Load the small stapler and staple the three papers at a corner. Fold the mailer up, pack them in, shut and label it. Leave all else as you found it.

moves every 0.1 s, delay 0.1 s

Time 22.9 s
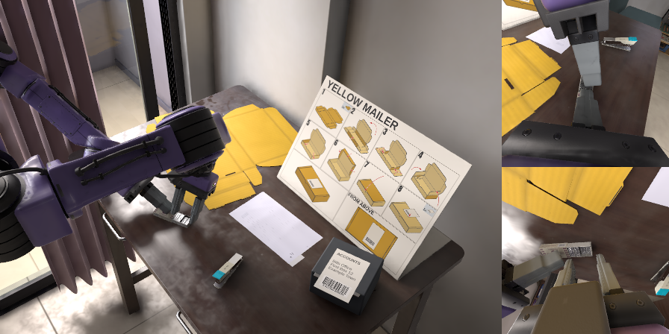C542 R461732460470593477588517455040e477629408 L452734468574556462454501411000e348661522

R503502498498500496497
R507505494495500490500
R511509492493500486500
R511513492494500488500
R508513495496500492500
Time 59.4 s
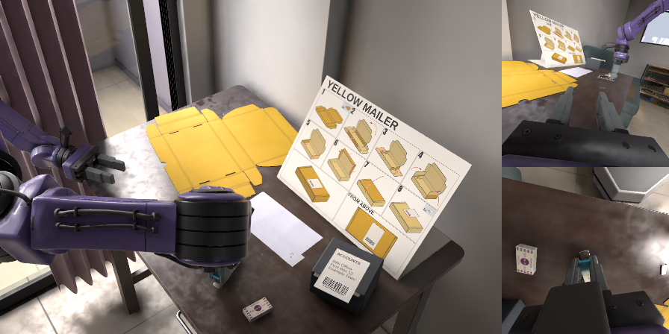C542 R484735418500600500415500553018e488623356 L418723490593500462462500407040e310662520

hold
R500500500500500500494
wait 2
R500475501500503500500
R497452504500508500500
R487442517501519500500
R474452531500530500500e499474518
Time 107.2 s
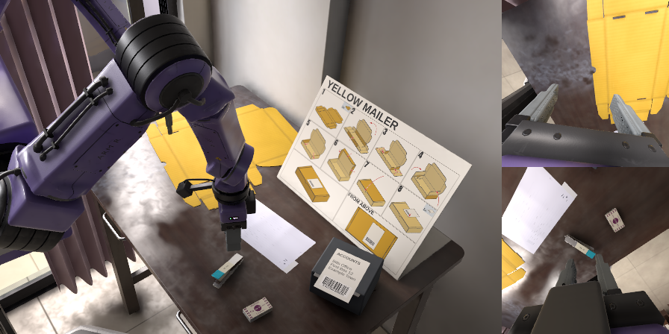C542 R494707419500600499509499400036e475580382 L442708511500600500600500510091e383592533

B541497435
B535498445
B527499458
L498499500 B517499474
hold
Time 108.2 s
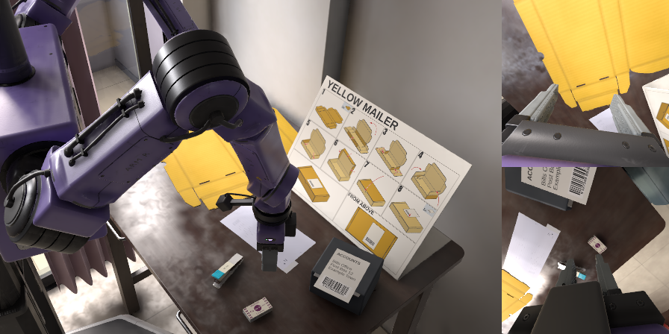C542 R510707410500600500496500400036e487580373 L472707508500600500600500496091e424592538

R500500502 L499500501 B500500570
B500500575
B500500577
L499500500 B500500576
B500500573
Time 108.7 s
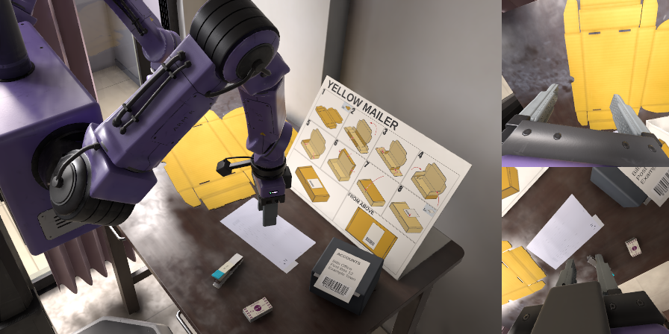C542 R509707441500600500522500402036e496580397 L447707525500600500598500521091e394592542

B500500566
B500500556
R500500499 B500500543
L501500499 B500500530
B500500515
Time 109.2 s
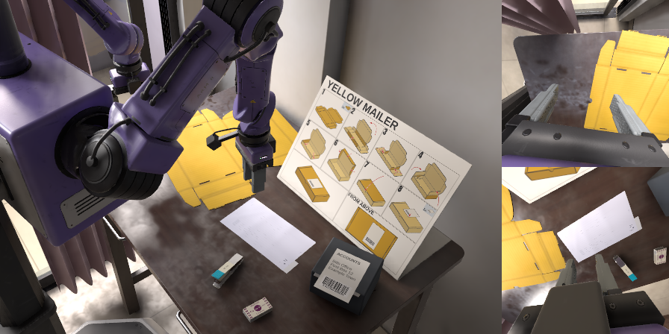C542 R503707464500600500541500409036e499580420 L424707534500600500591500541091e367592538

R502500498 L502500499
hold
hold
hold
R499500500
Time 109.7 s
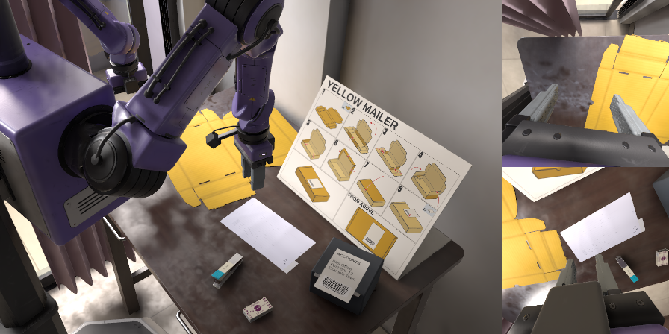C542 R503707465500600500543500410036e499580423 L423707534500600500591500542091e364592537

hold
hold
hold
Re507503494
Re516508487
Re525514479
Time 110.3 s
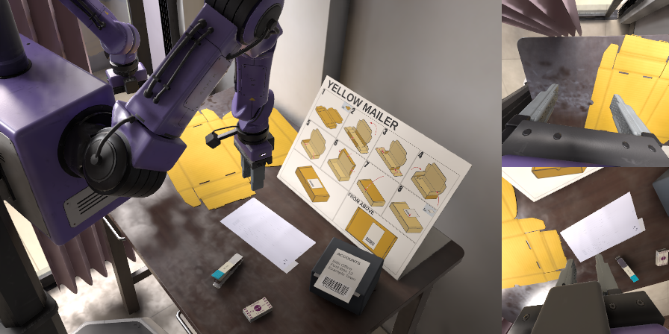C542 R502707465500600500543500410036e499580422 L423708534500600500591500542091e365592537

Re530518474
Re532523472
R499500501e531526472 L502500500
R483507508501500500500e518523495 L517504503
R462516519502500501500e502516524 L539509507
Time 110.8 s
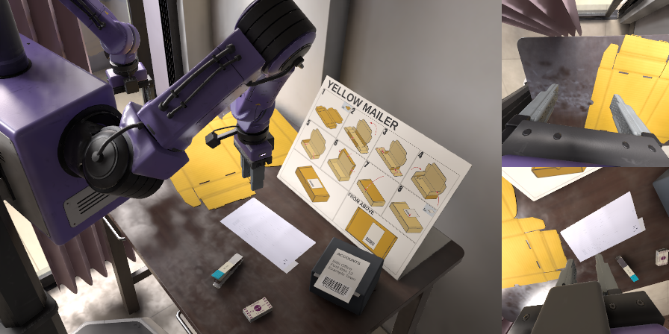C542 R502707465500600500543500410036e511588412 L423707534500600500591500542091e365592537

R443524527503500501500e486510550 L557513510
R434527532504500502500 L566515511
R432529531504500503500 L568516511
R433531528504500503500e464515561 L567517510
R443542518504500503500e463523558 L557528508
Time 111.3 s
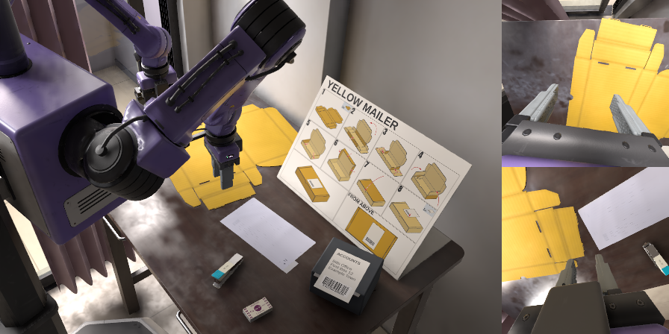C542 R482716475499600503543503410036e506593430 L444712537499600500591501542091e383600538

R457553507504499502500e464531553 L544541506500499499500
R475547499 L526550504
R488529498 L513551502
R496510499501500501500 L504543500
R499502499 L501534499
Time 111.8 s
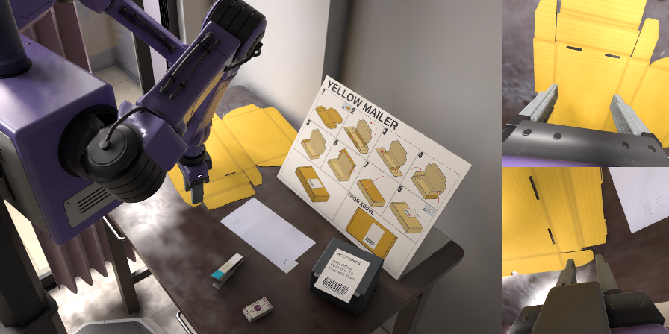C542 R466733479497600507543508410036e494603449 L461728540499600499590501543091e399617536

L500525500
L500520500
R500500500 L500515501
L500511500
hold
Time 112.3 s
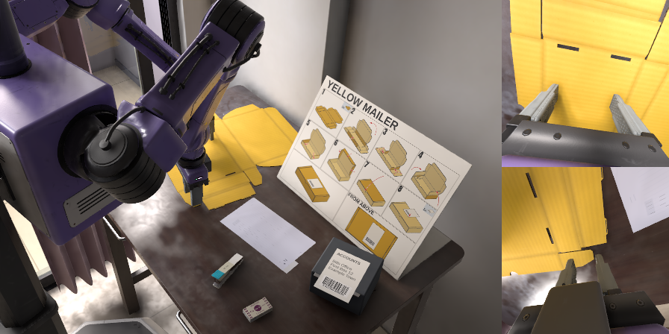C542 R465734479496600508543509410036e493604449 L462739540500600500590500543090e402625535

hold
hold
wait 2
R502501502
hold
hold
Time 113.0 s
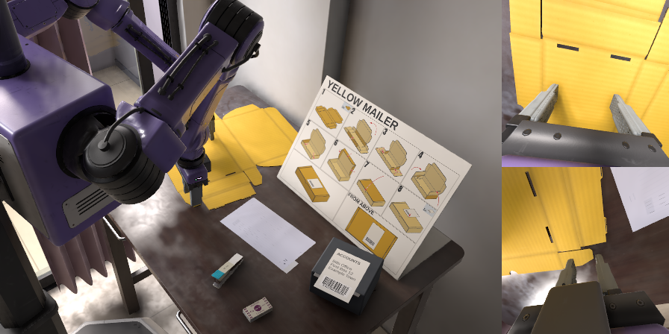C542 R465734479496600508543509410036e493604449 L462739540500600500590500543090e402625535

hold
hold
R501508502
R501514503
R501517503
R501514503
